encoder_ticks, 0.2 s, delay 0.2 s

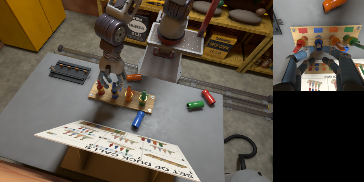R joints 21 25 104 5 44 -115, 819 -191 993, 14 1 -99, 0 100 1, 20, tips 18 -18 147, 18 18 146, -18 17 146, -18 -18 146. Torso joints 399. Camera 1188 -26 1583, -52 -8 -85, -26 96 6
2289,2333,3226,2101,2553,745,20,18,-18,147,18,18,146,-18,17,146,-18,-18,146,399

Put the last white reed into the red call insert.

2359,2354,3131,2088,2657,694,21,18,-18,147,18,18,146,-18,18,146,-18,-17,146,399
